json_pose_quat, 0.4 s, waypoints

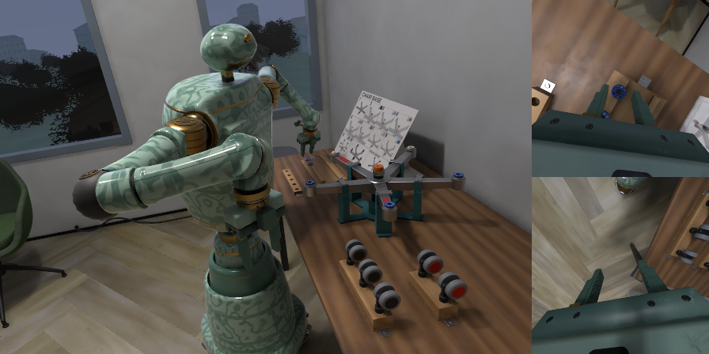R 370 -442 300, 0 0 -100, 42 91 0, 63. L 51 669 55, -26 21 -94, 61 79 1, 41. Base. Camera 684 -954 737, -44 80 -41, 90 42 -13
{"right": {"position": [0.370, -0.442, 0.300], "rotation": [0.001, -0.215, -0.977, -0.001], "gripper": 0.063}, "left": {"position": [0.051, 0.669, 0.055], "rotation": [0.161, -0.315, -0.934, -0.058], "gripper": 0.041}, "base": [0.000, 0.000, 0.000]}

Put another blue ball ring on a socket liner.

{"left": {"position": [0.050, 0.670, 0.027], "rotation": [0.161, -0.319, -0.932, -0.058]}}
